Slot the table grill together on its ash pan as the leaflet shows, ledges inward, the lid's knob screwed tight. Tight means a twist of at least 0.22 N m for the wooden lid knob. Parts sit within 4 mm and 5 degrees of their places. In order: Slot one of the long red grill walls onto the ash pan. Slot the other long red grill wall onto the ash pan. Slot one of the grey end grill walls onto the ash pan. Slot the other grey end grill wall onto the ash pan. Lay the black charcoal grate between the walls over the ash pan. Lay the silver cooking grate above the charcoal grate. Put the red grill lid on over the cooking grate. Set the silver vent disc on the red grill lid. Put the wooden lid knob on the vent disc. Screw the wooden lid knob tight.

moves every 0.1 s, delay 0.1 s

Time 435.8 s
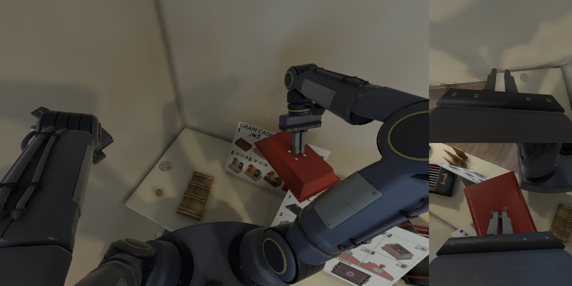C551 R576602324517584449402508481007e575534279 L409594317448579534555500584017e472534227

R553483481500477497500
R552482482500477497500
R553483482500477497500
R552487483500479498500
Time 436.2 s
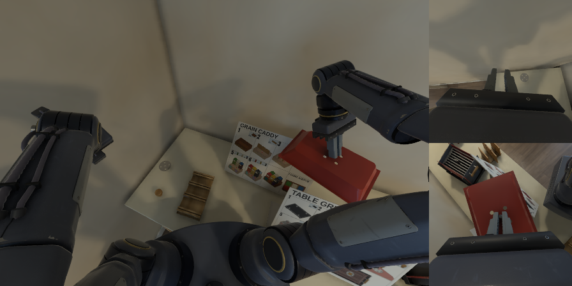C551 R599595317536584459415512449007e579533263 L409594317448579534555500584017e472534227

R551493485500482498500
R552502487500485498500
R550511489500488499500
R551516489500490500500
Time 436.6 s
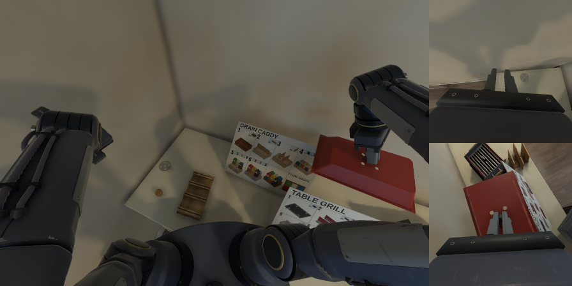C551 R622594311547583471432513428007e580534252 L409594317448579534555500584017e472534228

R549518490500492500500
R550521491499492500500
R550521491499492500500
R549520492500492500500
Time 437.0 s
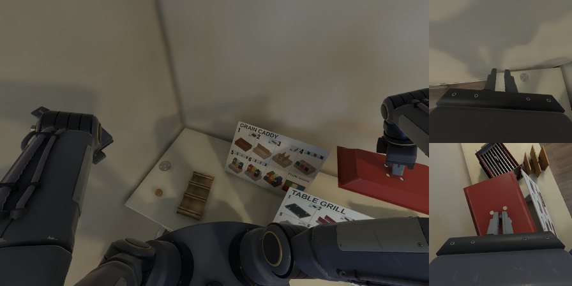C551 R644603307549584477442512419007e578534254 L409594317448579534555500584017e472534228

R549520491500492500500
R549520491500492500500
R549519490500493500500
R549519485499494499500
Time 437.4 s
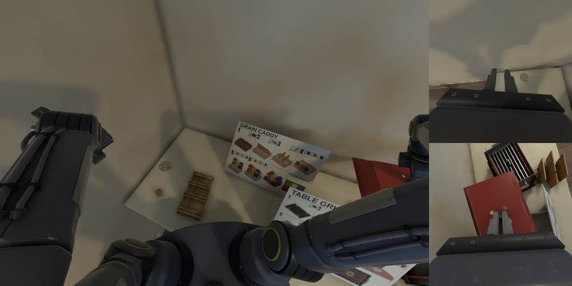C551 R665613303550585483452511413007e579534266 L409594317448579534555500584017e472534227

R546519480499495499500
R543519474498496499500
R539518469497498499500
R537519465497500499500
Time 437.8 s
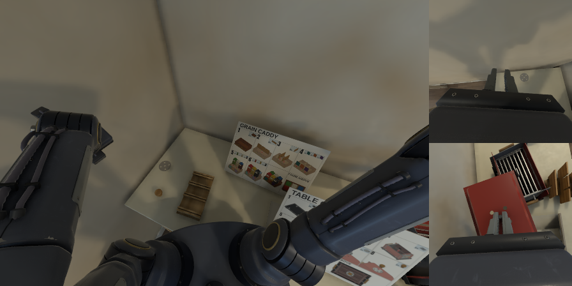C551 R685623295551585486458510410007e587540281 L409594317448579534555500584017e472534227

R537519463497500499500
R537519462497500499500
R537518461497500499500
R536519462497500500500
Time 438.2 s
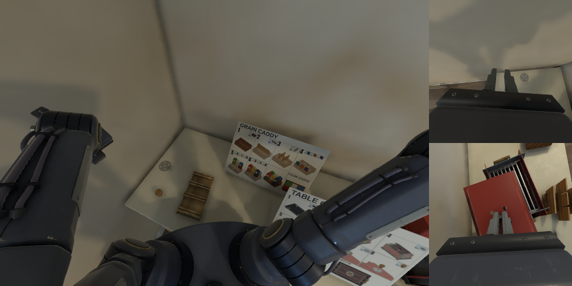C551 R701632280551584482459506409007e600550284 L409594317448579534555500584017e472534227

R535518463497500500500
R533517465497500499500
R528514470497500499500
R520509479498500499500
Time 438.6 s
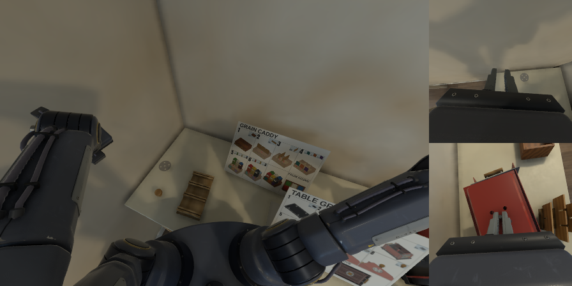C551 R716641265550584479459501409007e614562281 L409594317448579534555500584017e471534228

R512504487
R505500494
hold
hold
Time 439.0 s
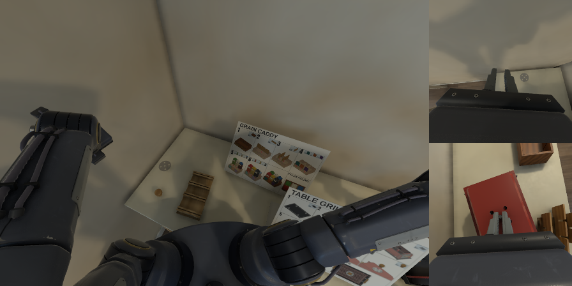C551 R723645259550583477459500409007e619569278 L409594317448579534555500584017e471534228

hold
hold
R498497499
R497497500
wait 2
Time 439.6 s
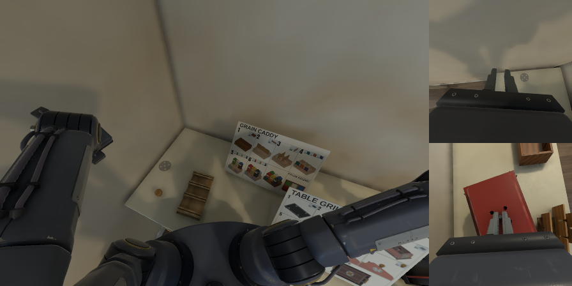C551 R722645259550583477459500409007e619569278 L409594317448579534555500584017e471534228

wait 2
R498499499500499500500
R498500498500499501500
R499502498
R499503500501500500500
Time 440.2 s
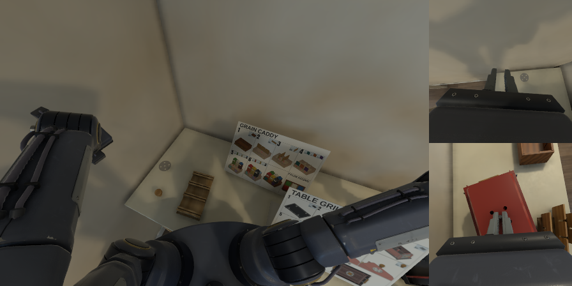C551 R722645258550584478459500409007e619569277 L409594317448579534555500584017e471534228

R498503500
R498502500
R499502500
R499503500
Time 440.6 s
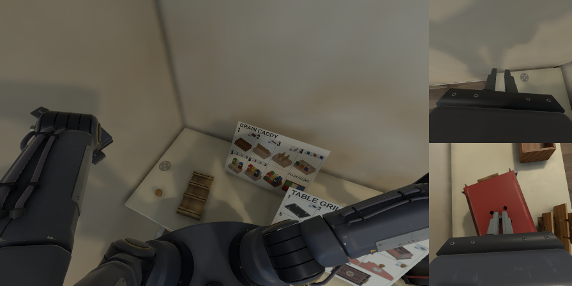C551 R722648258549584478459500409007e620570277 L409594317448579534555500584017e471534228

R499502500
R499502500
R499501500
hold
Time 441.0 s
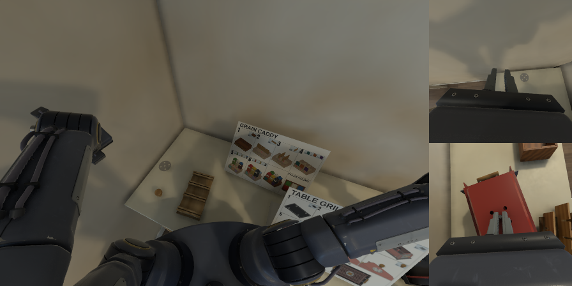C551 R722649258549584478459500409007e620571277 L409594317448579534555500584017e471534228

R498501499
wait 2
R499502499500500501517
R499501499
hold
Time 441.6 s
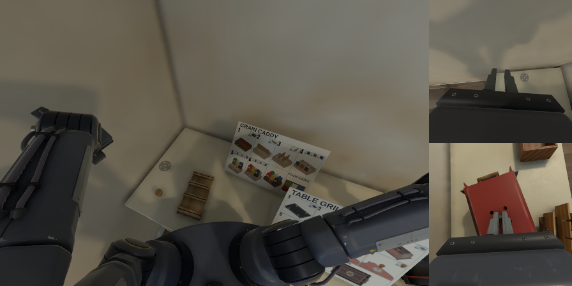C551 R723650258549584478460500409007e621571277 L409594317448579534555500584017e472534228

hold
hold
hold
hold
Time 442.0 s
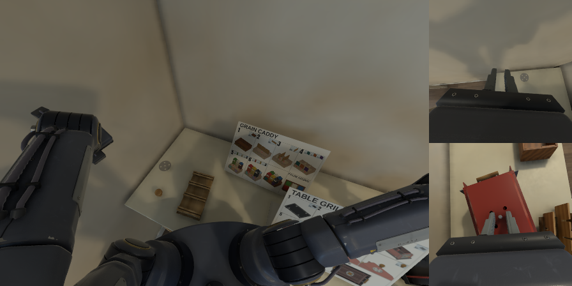C551 R723650258549584478460500409024e621571277 L409594317448579534555500584017e472534228

hold
R497494500
R495489502e495494505
R487483506
R478481511
R466482516499500499500
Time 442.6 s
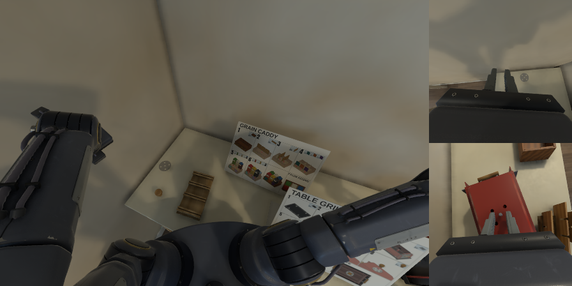C551 R720646259549584478460500409024e618568279 L409594317448579534555500584017e472534228

R457486520
R451488523498500500500
R451489523498500500500
R450490524
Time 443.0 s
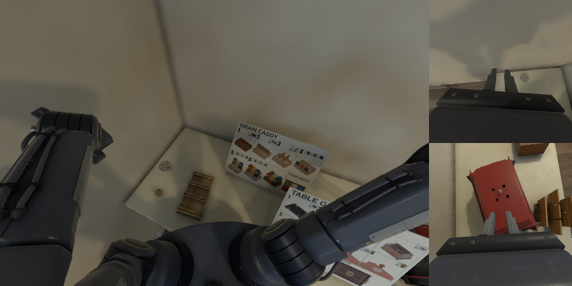C551 R703640268550583477460499408024e605553284 L409594317448579534555500584017e472534228

R450491524499500500500
R449492524498500500500
R449492524498499501500e465480495
R449494523499496501500e469481485
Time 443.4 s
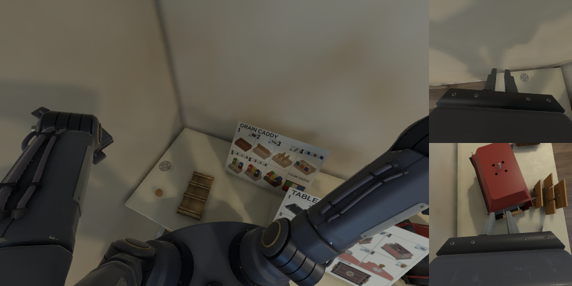C551 R682636278551583476460497408024e588542284 L409594317448579534555500584017e472534228

R448496523500493502500
R447498522500491503500
R448501521500490503500
R446502522500488503500
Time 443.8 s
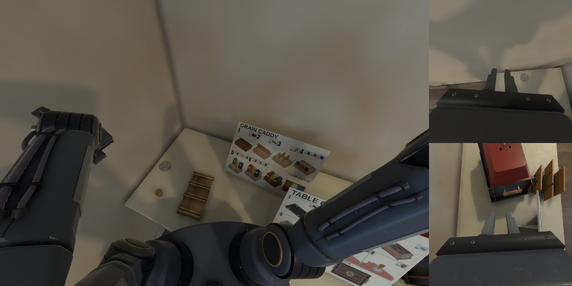C551 R660635288551584480469496405024e578534272 L409594317448579534555501584017e472534227

R448501521500488503500
R448500522501488503500
R448500522501488503500
R448500522500488503500
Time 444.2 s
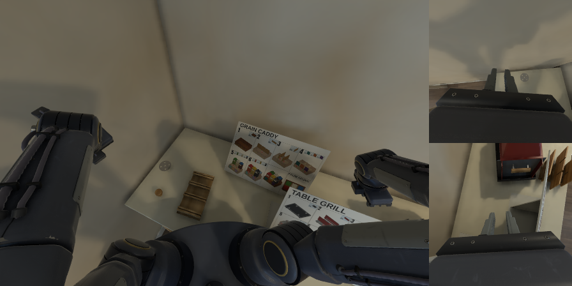C551 R637636298550586490488496401024e583536249 L409594317448579534555500584017e472534228

R447500523500488503500
R446500523500488503500
R447501522500488503500
R447501522500488503500
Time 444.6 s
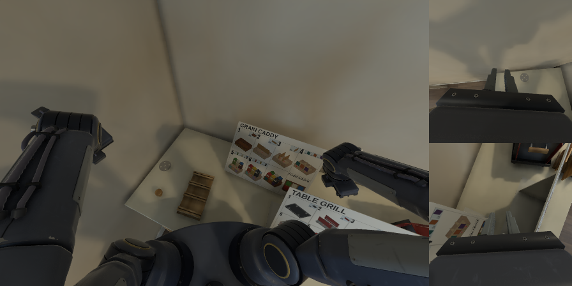C551 R614636308547588500506496400024e585537246 L409594317448579534555500584017e472534228

R447501522500489503500
R446501522500489504500
R445502522500488504500
R447505521500489503500
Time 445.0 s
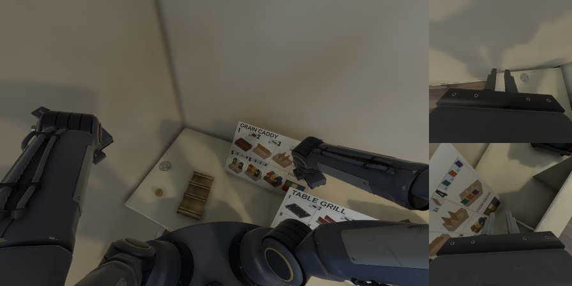C551 R591637317543590507523497403024e583535255 L409594317448579534555500584017e472534228

R446507520500491503500
R447510518500493503500
R447514516500494503500
R447516515499495502500e459498539
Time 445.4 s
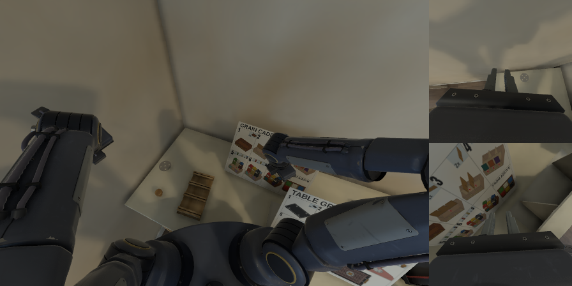C551 R568640326538591513537498407024e574532269 L409594317448579534555500584017e472534227

R446516516499496502500e455500537
R446517515500496502500
R447517514500496503500
R447517515500495503500
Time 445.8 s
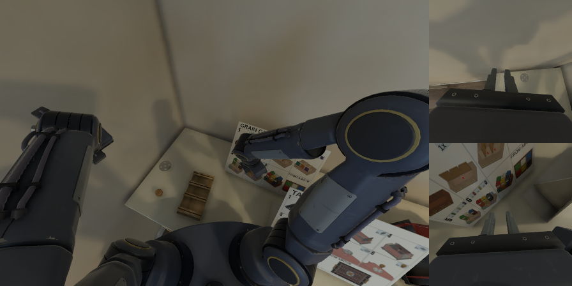C551 R546647332535592515543498410024e556533285 L409594317448579534555500584017e473534227

R448516515500495502497
R447517515500495502500
R447517514499496502497
R447516514499496502500
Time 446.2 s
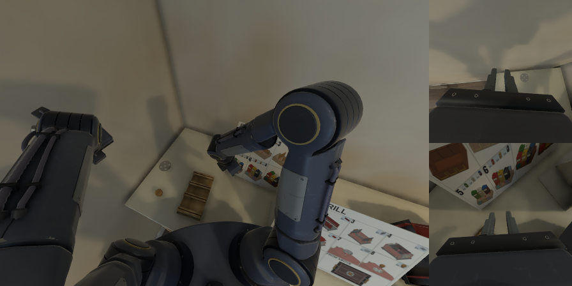C551 R523655339532593517550499413024e539538296 L409594317448579534555500584017e473534227

R449516514500495502500
R449516514500494503500
R448516514500494502500
R448516515501492502500
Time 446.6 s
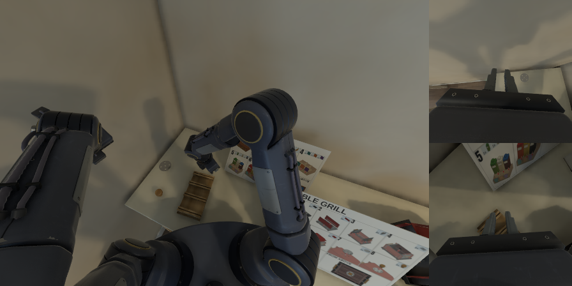C551 R500662345528594518556499417021e524547304 L409594317448579534555500584017e473534227

R449517515501490501500
R449517515501489501500
R448518515501488501500
R450517515501487501500
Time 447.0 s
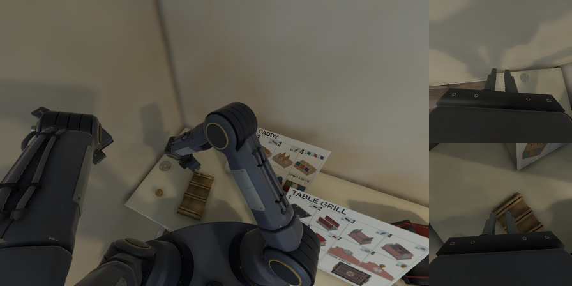C551 R477670352525594522567500425021e510559310 L409594317448579534555500584017e473534227

R449517516501486500500
R450516516501487500500
R450517515501487500500
R455515513501489500500
